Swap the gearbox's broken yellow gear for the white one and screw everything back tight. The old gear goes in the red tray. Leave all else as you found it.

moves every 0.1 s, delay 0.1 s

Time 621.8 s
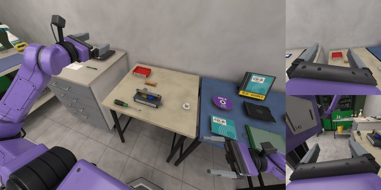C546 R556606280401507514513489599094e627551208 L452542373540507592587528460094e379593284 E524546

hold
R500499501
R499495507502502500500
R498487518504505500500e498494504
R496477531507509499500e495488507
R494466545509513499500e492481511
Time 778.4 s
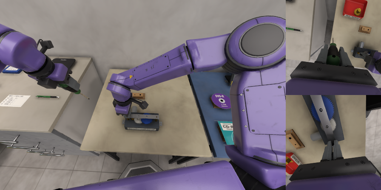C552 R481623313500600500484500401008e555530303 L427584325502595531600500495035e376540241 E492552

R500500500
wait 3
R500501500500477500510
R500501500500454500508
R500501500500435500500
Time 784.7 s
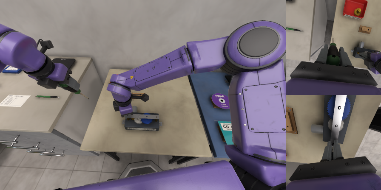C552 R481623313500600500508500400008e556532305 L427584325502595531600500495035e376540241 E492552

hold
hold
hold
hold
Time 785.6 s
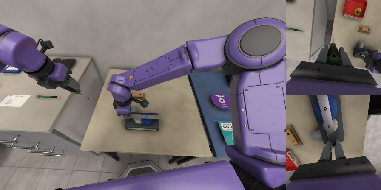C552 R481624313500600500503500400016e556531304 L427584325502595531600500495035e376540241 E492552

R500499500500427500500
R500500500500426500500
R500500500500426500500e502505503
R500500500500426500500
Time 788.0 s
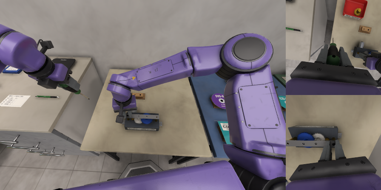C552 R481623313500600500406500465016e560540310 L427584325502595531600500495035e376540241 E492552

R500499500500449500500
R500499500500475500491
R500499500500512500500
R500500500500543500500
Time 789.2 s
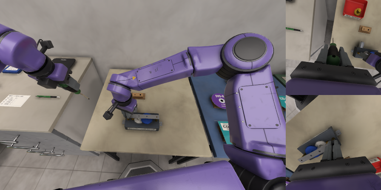C552 R481623313499600500412500548008e560540310 L427584325502595531600500495035e376540241 E492552

R501501500500573500500
R501501500500574500500
R501501500500574500500
R501501500500574500500e497495497
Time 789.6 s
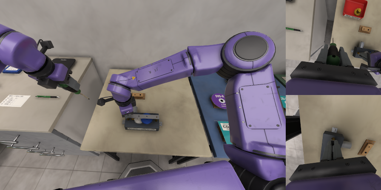C552 R481623313499600500486500599008e560538309 L427584325502595531600500495035e376540241 E492552

R501501500499574500500
R501501500499574500500
R501501500499574500500
R501501500500574499500
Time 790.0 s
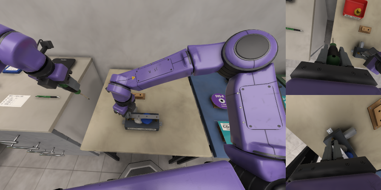C552 R481623313499600500555500584008e559537309 L427584325502595531600500495035e376540241 E492552

R501501500500574499500e496494496
R501501500500574499500
R501501500500573500500
R501501500500573500500
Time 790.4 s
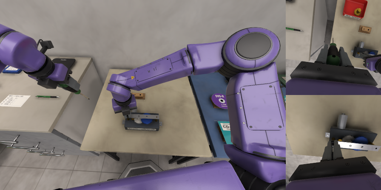C552 R481623313500600500599500516008e558536308 L427584325502595531600500495035e376540241 E492552

R501501500500573500500
R501501500500574499500e495493495
R501501500500574499500
R501501500500574500500
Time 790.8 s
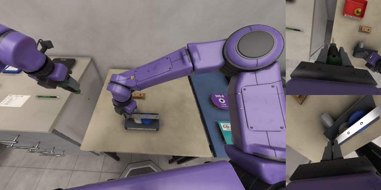C552 R481623313500600500579500438008e557534306 L427584325502595531600500495035e376540241 E492552

R501501500500574500500
R501501500500570500500
R501501500500551500500
hold
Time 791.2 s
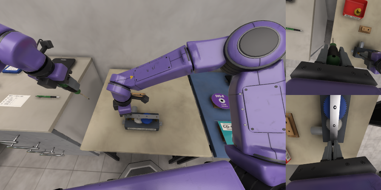C552 R481623313500600500508500400008e556532305 L427584325502595531600500495035e376540241 E492552

R501501500500511500500
Re497498498
hold
hold
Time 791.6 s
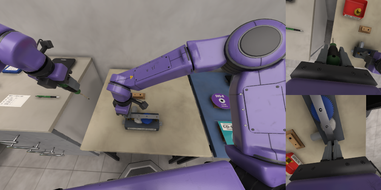C552 R481623313500600500483500401008e556531304 L427584325502595531600500495035e376540241 E492552

hold
hold
R501501500500476500508
R501501500500453500500
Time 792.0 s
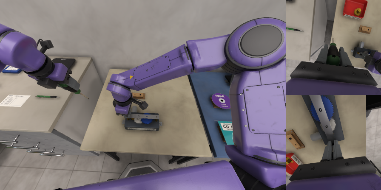C552 R481623313500600500483500401008e556531304 L427584325502595531600500495035e376540241 E492552

R501501500500434500500
R500499500500428500500
R500500500500427499500
R500500500500426499500
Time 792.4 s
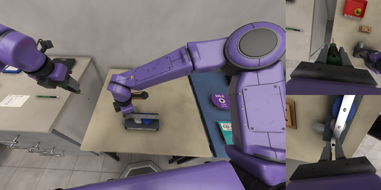C552 R481623313500600500559500419016e557534306 L427584325502595531600500495035e376540241 E492552

R499500500500426500500e501504503
R500500500500426500500
R500499500500426500500
R500499500500426500500
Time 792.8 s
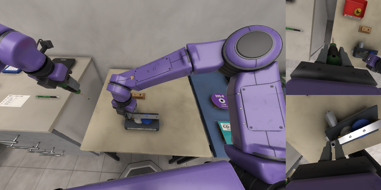C552 R481623313500600500599500489016e558535307 L427584325502595531600500495035e376540241 E492552

R500499500500427500500
R500500500500427500500
R500500500500427500500
R500500500500426500500
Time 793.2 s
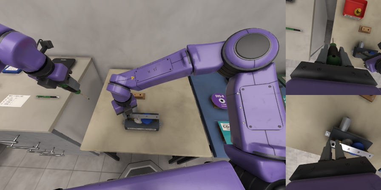C552 R481623313500600500582500557016e558537308 L427584325502595531600500495035e376540241 E492552

R500500500500426500500e502502501
R500500500500426500500
R500500499500426500500
R500500499499426500500
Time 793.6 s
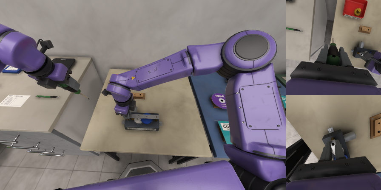C552 R481623313500600501513499599016e559538309 L427584325502595531600500495035e376540241 E492552

R500500500499426500500
R501500500500426500500
R500500500500427500500
R500500500500427500500e500500500
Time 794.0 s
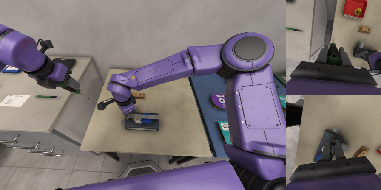C552 R481623313500600500436500577016e560539309 L427584325502595531600500495035e376540241 E492552

R500500500500426500500
R500500500500426500500
R500500500500426500500
R500500500500426500500
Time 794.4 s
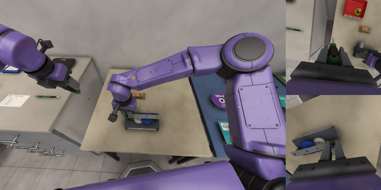C552 R481623313500600500400500495016e560540310 L427584325502595531600500495035e376540241 E492552

R500499500500426500500
R500499500500430500500
R501499500500449500500
R501500500500476500492
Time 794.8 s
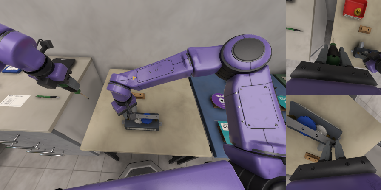C552 R481623313500600500427500431016e560541310 L427584325502595531600500495035e376540241 E492552

R501500500500512500500
R501500500500543499500e498496498
R500500500500562500500
R500500500500571500497
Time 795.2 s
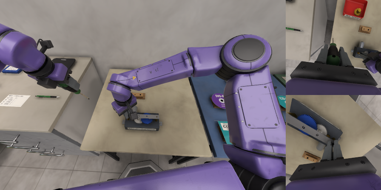C552 R481623313500600500419500441008e560541310 L427584325502595531600500495035e376540241 E492552

R500501501500574500500
R501501501500574500500
R501501501500574500500
R501501501500574500500e498496498
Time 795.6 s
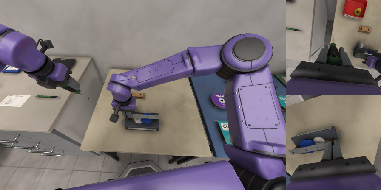C552 R481623313499600500404500528007e560540310 L427584325502595531600500495035e376540241 E492552

R501501501500574500500
R501501501500574500500
R501501501500574499500
R501501500500574499500
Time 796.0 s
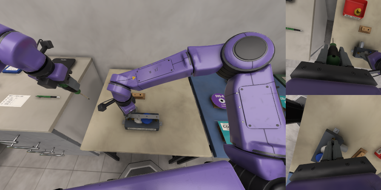C552 R481623313499600500456500590007e560539309 L427584325502595531600500495035e376540241 E492552

R501501500500573499500
R502501500500573500500
R502501500500574500500e498495497
R502501500500574500500
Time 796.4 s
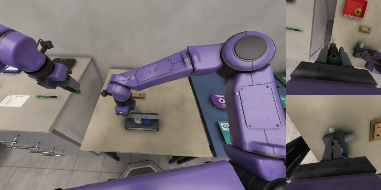C552 R481623313499600500536500593007e559538309 L427584325502595531600500495035e376540241 E492552

R502501500500574499500
R501501500500574499500
R501501500500574499500
R501501500500574500500
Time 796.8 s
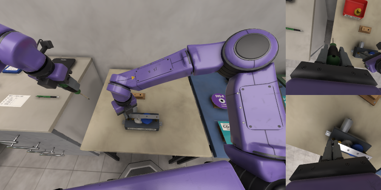C552 R481623313500600500589500546007e559537308 L427584325502595531600500495035e376540241 E492552

R501501500500573500500e497494496
R501501500500573500500
R501501500500574500500
R501501500500574500500
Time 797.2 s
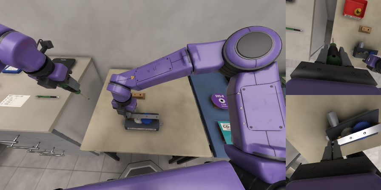C552 R481623313500600500594500466007e558535307 L427584325502595531600500495035e376540241 E492552

R501501500500574499500
R501501500500574499500e495493495
R501501500500574500500
R500501500500570500500
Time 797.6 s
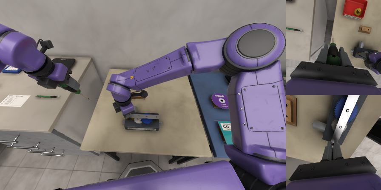C552 R481623313500600500538500407007e557534306 L427584325502595531600500495035e376540241 E492552

R500501500500550500500
R500501500500528500500
hold
R500501500500503500500
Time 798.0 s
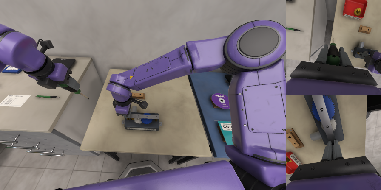C552 R481623313500600500485500401007e556532305 L427584325502595531600500495035e376540241 E492552

hold
hold
R500500500
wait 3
R500500500500500500510
hold
